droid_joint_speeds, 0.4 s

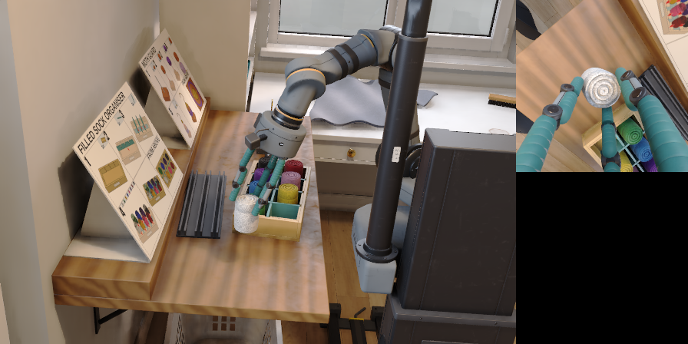R joints -33 -90 10 98 -29 65 106, 12 449 180, -2 33 -94, -7 94 33, 54. Torso joints 684. Base. Camera -1170 422 839, 90 1 -45, 4 -100 6

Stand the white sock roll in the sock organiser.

[0.41, -0.11, -0.34, 0.43, -0.07, -0.07, 0.27, 0.63, 0.000, 0.000, 0.000, 0.000]
